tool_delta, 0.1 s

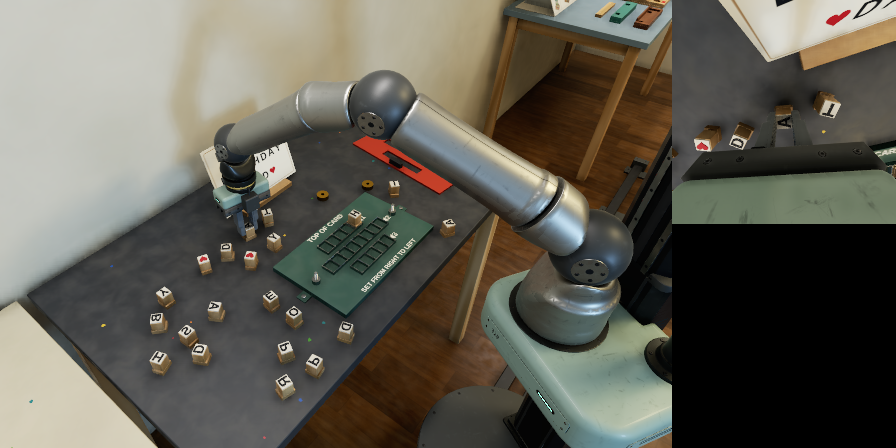R -200 767 828, 0 100 0, 78 0 62, 21. Base. Camera 786, 0 68 74, 100 0 0

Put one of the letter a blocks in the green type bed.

R497504494500500503479 B500500500
